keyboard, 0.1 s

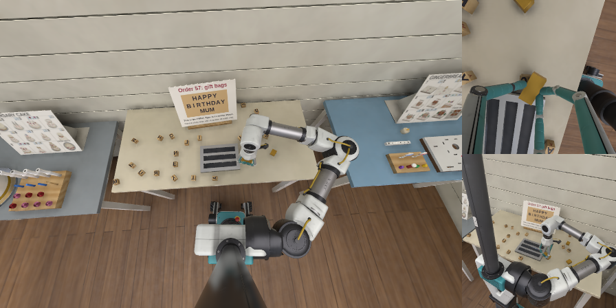R 84 851 279, 2 100 0, -26 1 -97, 19, tips 0 -34 201, 6 4 200, -6 4 200. Base. Camera 918, 0 93 36, 100 0 0

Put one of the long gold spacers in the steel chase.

> a18 f2 s2 q4 x15
